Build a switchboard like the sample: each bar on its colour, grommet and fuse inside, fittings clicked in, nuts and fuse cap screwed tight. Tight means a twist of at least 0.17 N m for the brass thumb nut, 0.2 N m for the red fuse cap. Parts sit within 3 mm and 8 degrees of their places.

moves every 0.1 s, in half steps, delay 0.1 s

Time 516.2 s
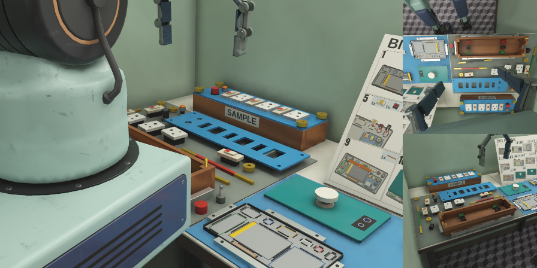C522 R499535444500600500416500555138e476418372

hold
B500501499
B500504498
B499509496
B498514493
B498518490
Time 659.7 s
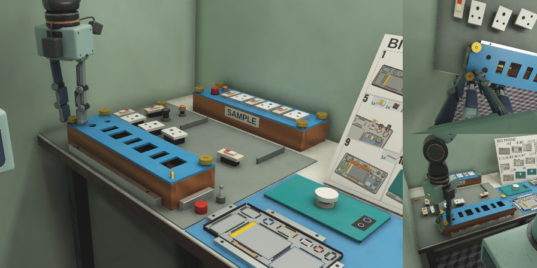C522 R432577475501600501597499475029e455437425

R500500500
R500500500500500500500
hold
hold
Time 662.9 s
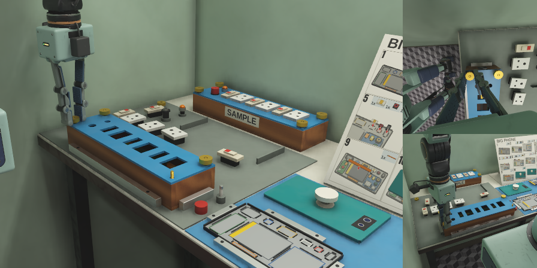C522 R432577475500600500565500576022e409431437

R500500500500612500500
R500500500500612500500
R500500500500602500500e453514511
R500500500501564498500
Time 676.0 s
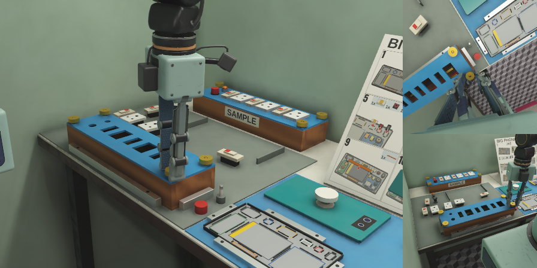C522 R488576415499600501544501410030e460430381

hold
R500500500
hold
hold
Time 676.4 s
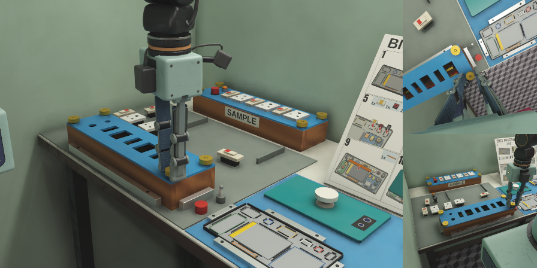C522 R488576415501600500549500413030e459429382

hold
R500500500500500500484
hold
hold
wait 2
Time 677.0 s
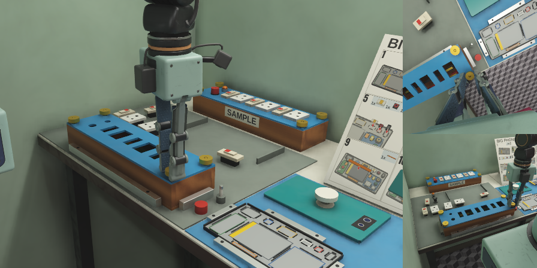C522 R488576415501600500549500413023e459429382

hold
hold
R499502502
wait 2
R499502502500550500500
R499502502500598500500
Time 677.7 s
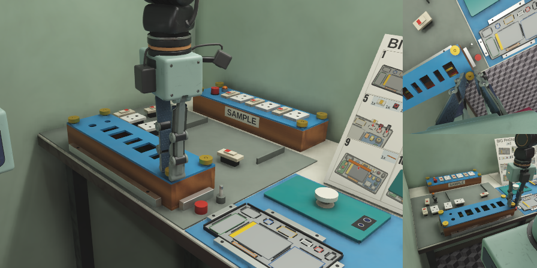C522 R488576415501600500549500413022e459429382

R499502502500616500500
R499502502502618501500
R499502502502622501500
R499502502500622500500
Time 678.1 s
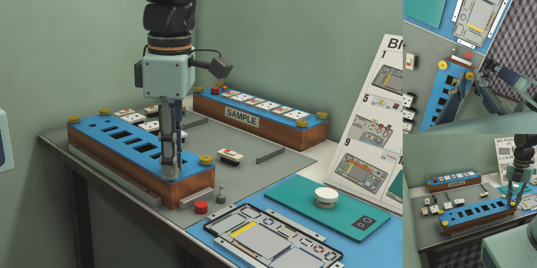C522 R488576415501600500473500404022e456427389

R499502502500620500500
R499502502500620500500
R499502502500618500500
R499502502501620498500
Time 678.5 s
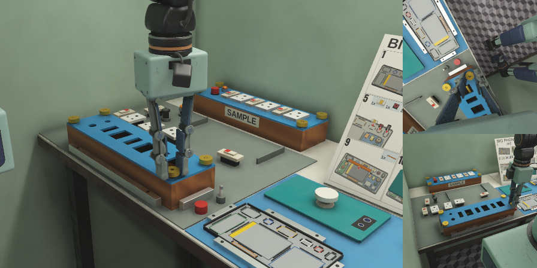C522 R488576415501600499408501461022e454427397

R497502500501620498500
R497502500502618501500
R497502500502620501500
R497502500500620500500
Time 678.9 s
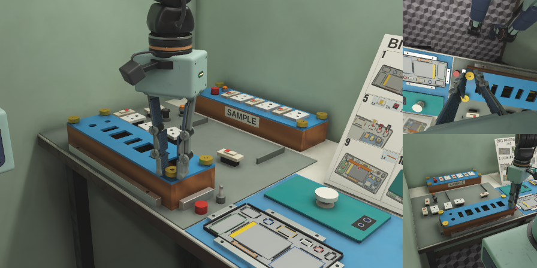C522 R488576415501600500412501547022e452426403

R497502500502620501500e489504539
R497502500502620501500
R496502502499618502500
R496502502499620502500
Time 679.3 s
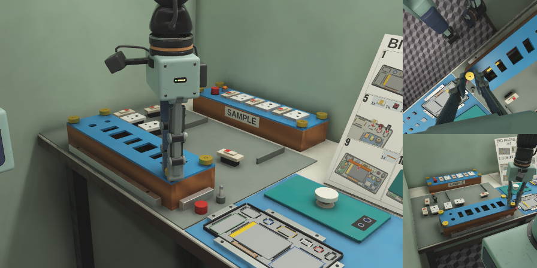C522 R488576415501600500480500598022e449427410

R496502502502620501500
R496502502502620501500
R498502503500618500500
R499502502500620500500
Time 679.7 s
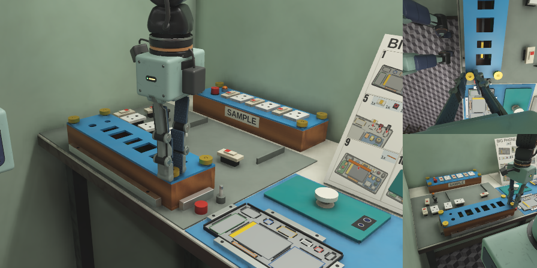C522 R488576415501600500563499577022e447428417

R499502502500620500500
R499502502502620501500
R499502502500618500500
R499502502500618500500
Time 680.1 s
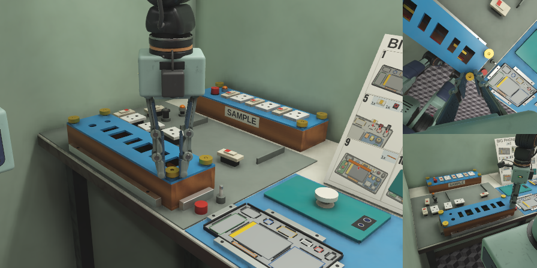C522 R488576415501600500600499499021e443431426

R498502503500620500500
R498502503502620501500
R496502502502618501500
R498502503502610501500
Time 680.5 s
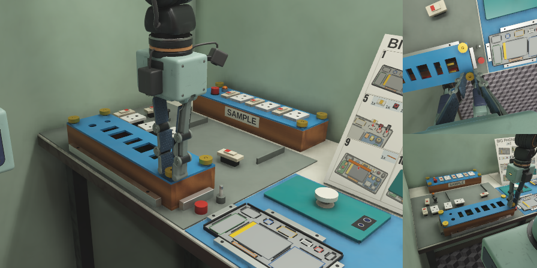C522 R488576415502600500562499422021e440435435

R498502503500572503500
hold
R498502503500504500500
hold
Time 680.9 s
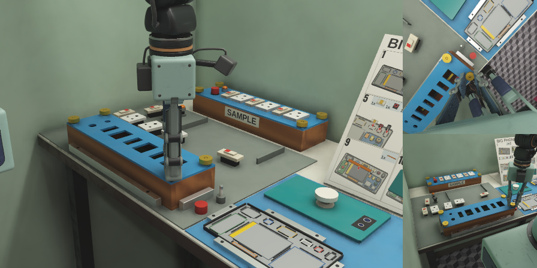C522 R488576415501600500514500401021e438438441

hold
R498502503502500501510
R498502503502500501508
hold
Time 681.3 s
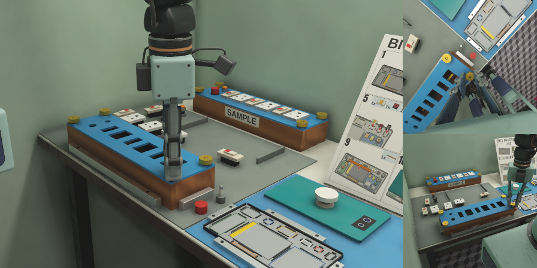C522 R488576415502600500514500401024e438438440

hold
R500500500500490500500
R500500500500450500500
R500500500500408500500
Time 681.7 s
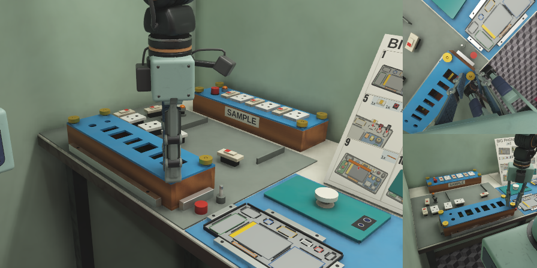C522 R488576415501600500517500401030e438438440

R501500498500388500500
R500498500500382500500
R500498500500382500500
R500500500500382500500
